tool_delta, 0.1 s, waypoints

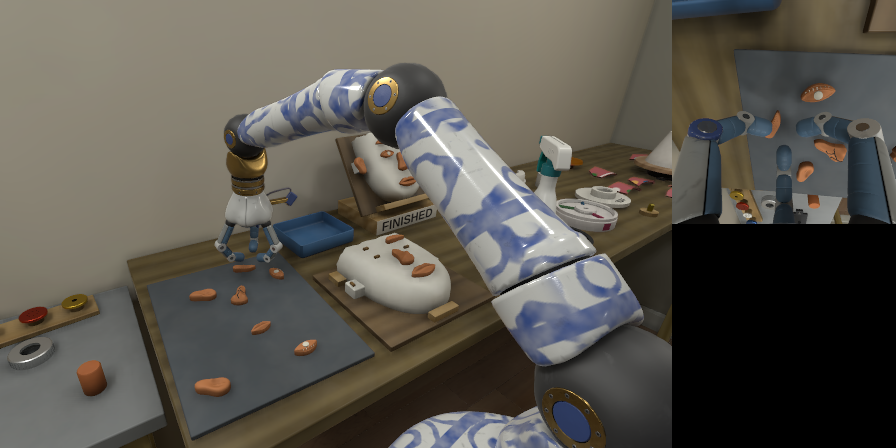R -167 397 684, -5 100 4, 6 5 -100, 30, tips 0 -23 133, 20 12 132, -20 11 133. Base. Camera 431, 1 42 91, 100 -1 0

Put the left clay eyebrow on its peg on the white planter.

R485497513495504481499t500500500i499500500m499500500 B500500500
